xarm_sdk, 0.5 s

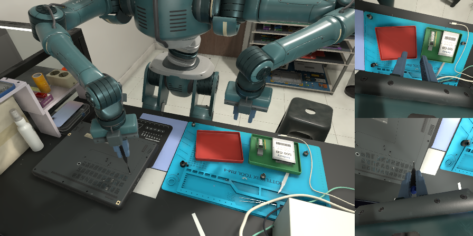R 502 26 132, -1 1 -100, -48 88 1, 10. L 299 325 178, -27 1 -96, 2 100 0, 31. Base. Camera 824 327 625, -69 -28 -67, -35 94 -3
right.set_servo_cartesian([501.5, 26.1, 131.7, 179.4, -0.6, -151.4])
right.set_gripper_position(77)
left.set_servo_cartesian([298.5, 325.2, 178.2, 179.8, -15.4, 179.0])
left.set_gripper_position(236)
base.move(0.0, 0.0, 0.0)

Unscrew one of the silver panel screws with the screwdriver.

right.set_servo_cartesian([501.7, 26.0, 131.9, 180.4, -0.9, -219.1])
right.set_gripper_position(0)
left.set_servo_cartesian([298.6, 325.2, 178.0, 179.8, -15.4, 179.0])
base.move(-0.2, 0.0, 0.0)
